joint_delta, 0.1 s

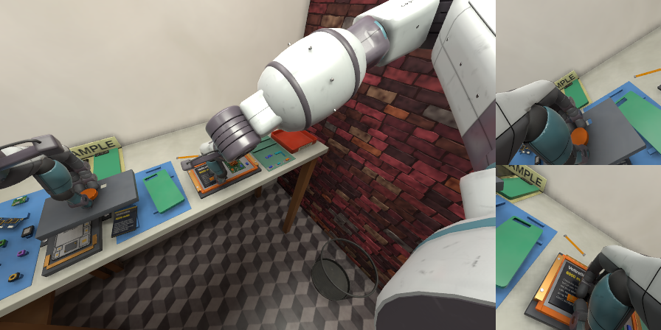R joints -24 131 50 138 50 -68 102, 612 -153 16, 0 0 -100, 100 -7 0, 0, tips 24 46 133, 28 69 135, 9 55 87. L joints 123 57 -78 136 58 -88 77, 629 143 118, 2 -3 -100, -100 0 -2, 28, tips 21 -35 153, 34 -83 155, 9 -83 155. Torso joints 277. Base. Camera 248 -43 429, 60 -38 -70, -53 -85 0

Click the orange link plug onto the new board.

R509495500501508501492500t501505498i501495498m500500498 L500500500500500500500484t500490497i499506499m500505499 B500500500
